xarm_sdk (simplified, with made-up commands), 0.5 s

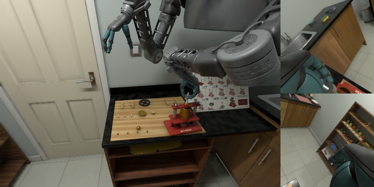R 412 -206 1342, 0 0 -100, 100 0 0, 96, tips 15 -12 123, 21 106 124, 4 106 125, -13 107 122. L 147 7 1097, -1 -1 -100, 56 -83 0, 20, tips 16 -29 124, 24 -63 125, 6 -64 125, -10 -43 56. Base. Camera 687 339 1465, -49 -70 -51, -81 58 -2
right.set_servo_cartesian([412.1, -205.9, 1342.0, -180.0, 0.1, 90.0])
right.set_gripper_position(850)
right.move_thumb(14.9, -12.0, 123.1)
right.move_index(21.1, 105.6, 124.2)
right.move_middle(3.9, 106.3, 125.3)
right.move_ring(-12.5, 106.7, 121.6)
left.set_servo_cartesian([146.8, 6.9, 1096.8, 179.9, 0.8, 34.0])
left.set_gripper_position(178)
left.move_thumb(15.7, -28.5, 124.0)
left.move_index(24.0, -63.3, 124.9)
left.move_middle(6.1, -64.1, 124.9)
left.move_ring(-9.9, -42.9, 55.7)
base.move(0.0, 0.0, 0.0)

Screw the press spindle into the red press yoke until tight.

right.set_servo_cartesian([411.5, -205.6, 1341.9, -179.9, 0.0, 90.0])
left.set_servo_cartesian([146.4, 6.6, 1096.7, 180.0, 0.0, -31.2])
left.set_gripper_position(47)
left.move_thumb(16.1, -49.5, 117.1)
left.move_index(22.6, -55.9, 122.6)
left.move_middle(5.8, -53.7, 120.4)
left.move_ring(-9.9, -42.0, 56.3)
